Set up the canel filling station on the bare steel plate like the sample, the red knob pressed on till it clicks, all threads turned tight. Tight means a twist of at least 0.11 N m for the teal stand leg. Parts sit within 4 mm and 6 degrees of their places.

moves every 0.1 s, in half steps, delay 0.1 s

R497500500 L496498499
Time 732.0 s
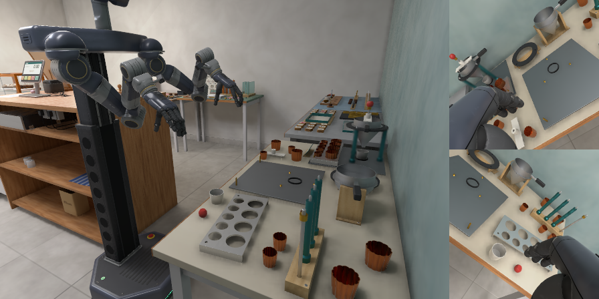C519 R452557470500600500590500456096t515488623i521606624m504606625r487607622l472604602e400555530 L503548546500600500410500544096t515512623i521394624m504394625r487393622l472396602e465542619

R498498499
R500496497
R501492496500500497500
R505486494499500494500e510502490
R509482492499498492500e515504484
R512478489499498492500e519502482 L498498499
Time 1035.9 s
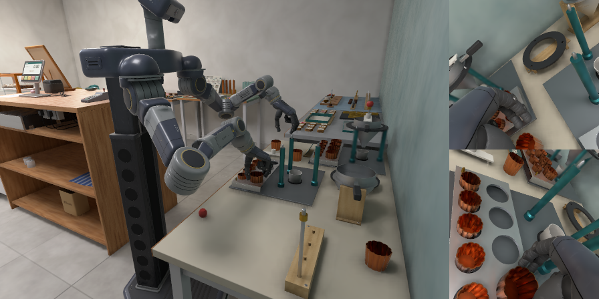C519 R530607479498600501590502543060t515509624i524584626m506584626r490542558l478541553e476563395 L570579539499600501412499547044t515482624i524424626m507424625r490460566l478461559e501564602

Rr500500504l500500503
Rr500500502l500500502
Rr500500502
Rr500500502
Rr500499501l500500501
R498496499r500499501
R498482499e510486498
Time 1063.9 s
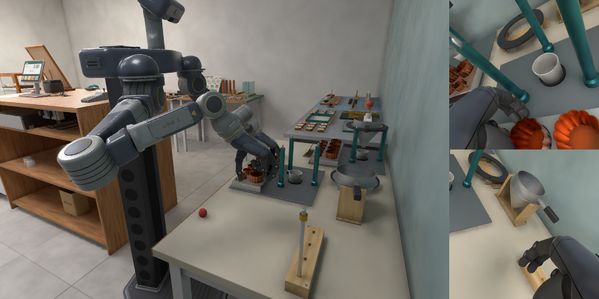C519 R521578416500600500600500503062t515508625i524585626m506585626r490540567l479539560e428549378 L545607508497600495400498509061t515491624i523415625m506415625r490459564l478460558e498583584

Lr500501501l501500501
L499496502r500501501l501500501
L499480502
L498460499r500500501l500501501
L499438494e547478486
L500420487e566466476
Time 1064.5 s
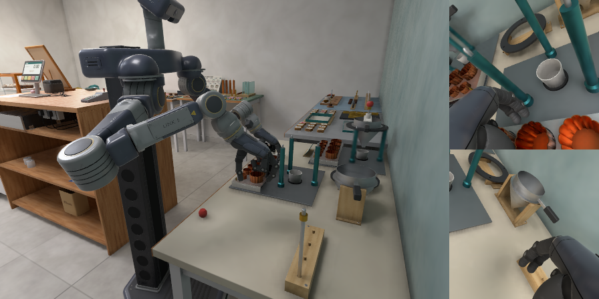C519 R520578416500600500600500503062t515508625i524585626m506585626r490540567l479539560e428549378 L545601508497600495400497509061t515491624i523415625m506415625r490460566l479461560e500582583

L502406478e577456462
L509398473500502500500t500496500i500504500m500504500e583446454
L532408470501510498500t500495500i500505500m500505500e575440458
L559426465501518498500m500505500e561440469
L583458467501524498500t500496500i500505500m500505500e541452481
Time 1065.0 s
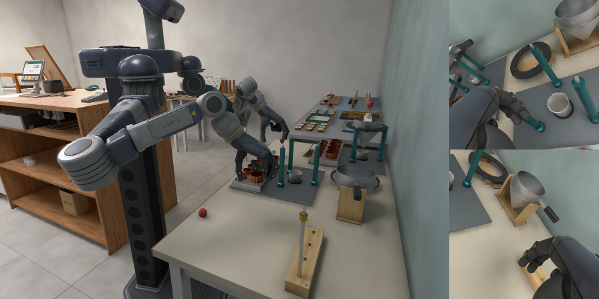C519 R520578416500600500600500503062t515508625i524585626m506585626r490540567l479539560e428549378 L551577500497600496401498514054t515488624i523419626m506419625r490460566l478461560e520569573

L601486471501528498500t500500499i501500500m500501500e525466492
L608502474501528498500t500495500i500502500m500502500r500500499l501500499e519472492
L608506474501528496500t500498500i500502500r500501500l501500500e518474487
L608510474501530496500t500497500m500502500r500500499l500500499e519474479
L607516476501530496500t500501500i500501500m500501500r500500501l500499500e521474471
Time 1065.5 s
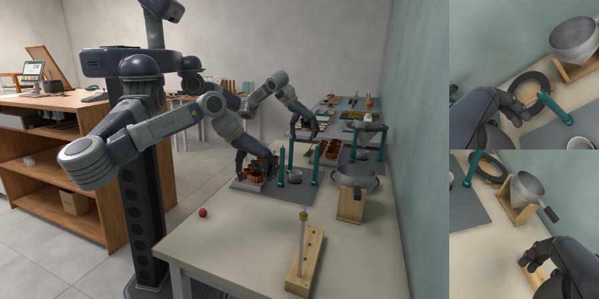C519 R521578416500600500600500503062t515508625i524585626m506585626r490540567l479539560e428549378 L579574491497600499408498540046t515483624i524422626m506423625r490460566l479461560e529558569

L605530482501528496500t499500500e516480467
L601546489501524496500t500501500e513486464
L587568501501520496500t500500501e506498467
L569586510501514496500t501500500l500501500e500512472
L547594518500508497500t500499500r500500499e492522481
